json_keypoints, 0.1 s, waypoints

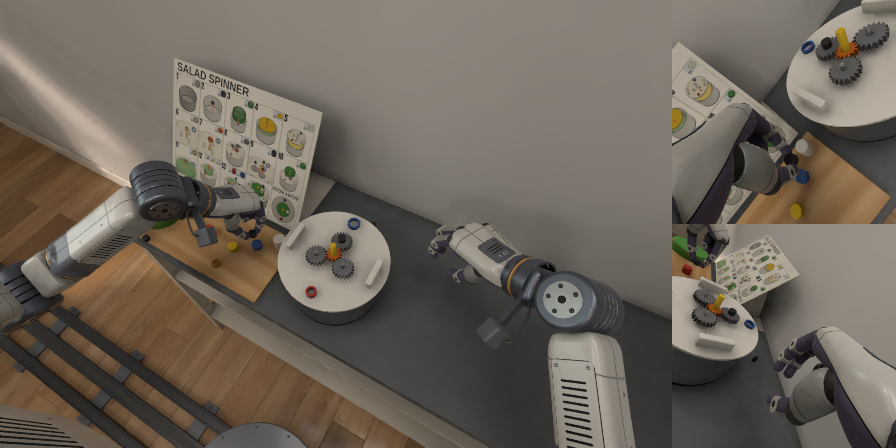R 580 -207 198, 17 30 -94, 47 81 34, 27, tips 15 26 124, 24 68 126, 6 68 125, -9 40 66, -21 39 60. L 494 162 139, 0 0 -100, -93 37 0, 3, tips 15 -33 125, 16 -58 126, 7 -45 63, -10 -42 56, -22 -42 51. Base. Camera 241 -194 753, 47 29 -83, 49 -87 -2
{"right": {"points": [559.2, -242.8, 310.4, 568.9, -226.0, 189.7, 590.9, -188.2, 205.7], "thumb": [14.7, 26.0, 124.4], "index": [23.9, 67.7, 125.5], "middle": [6.3, 67.5, 125.3], "ring": [-9.5, 40.1, 65.6], "little": [-21.2, 38.8, 59.6]}, "left": {"points": [494.6, 162.8, 259.5, 483.3, 166.6, 139.5, 504.8, 157.9, 139.4], "thumb": [14.9, -33.2, 124.6], "index": [16.3, -58.3, 125.5], "middle": [6.8, -44.5, 63.2], "ring": [-9.7, -42.0, 56.0], "little": [-21.5, -41.5, 50.7]}, "base": [0.0, 0.0, 0.000]}

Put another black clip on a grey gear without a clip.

{"right": {"points": [558.7, -242.8, 309.8, 568.5, -225.7, 189.2, 590.4, -188.1, 205.2], "thumb": [14.9, 25.4, 124.4], "index": [24.4, 67.0, 126.0], "middle": [6.3, 68.9, 125.3], "ring": [-9.5, 40.2, 64.8], "little": [-20.7, 38.9, 58.7]}, "left": {"points": [513.8, 87.1, 288.4, 504.4, 91.3, 168.4, 522.5, 82.9, 168.4], "thumb": [16.6, -47.6, 120.1], "index": [18.3, -44.6, 120.6], "middle": [6.8, -44.5, 63.1], "ring": [-9.8, -41.7, 56.5], "little": [-20.7, -40.2, 52.0]}, "base": [0.0, -0.8, 0.000]}
